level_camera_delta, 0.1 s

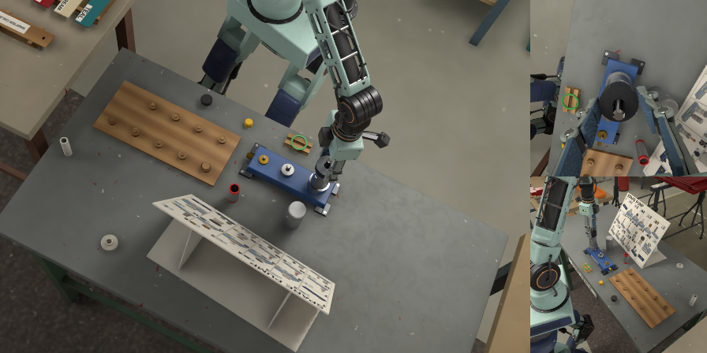R 315 1326 628, 0 100 0, 10 0 -100, 53. Base. Camera 1495, 11 91 40, 99 -12 0

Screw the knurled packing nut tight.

R499501500501555501491 B500500500
